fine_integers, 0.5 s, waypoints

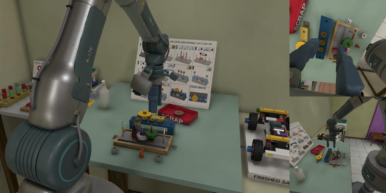R 472 -255 134, -7 3 -100, -93 35 8, 52. Base. Camera -412 -162 579, 91 -6 -40, -7 -100 0
47161,-25510,13425,17586,-25503,-970,5189,0,0,0

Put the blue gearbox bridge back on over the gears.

50326,-26426,7838,17519,-25411,-1105,5188,-7,-12,1
